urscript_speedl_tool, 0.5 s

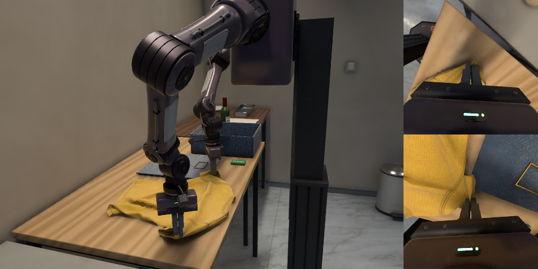R 30 510 1208, 0 100 0, -14 0 99, 3. L -88 509 773, -1 100 0, -98 -1 -20, 2. Base. Camera 1333, -1 27 96, 100 4 0

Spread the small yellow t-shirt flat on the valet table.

speedl(in_tool([-0.010, 0.016, 0.008, 0.00, 0.00, -0.26]), a=5) # right
rq_move(254) # right
speedl(in_tool([0.029, 0.002, 0.007, 0.01, 0.00, -0.31]), a=5) # left
rq_move(255) # left
set_base([0.000, 0.000, 0.000])
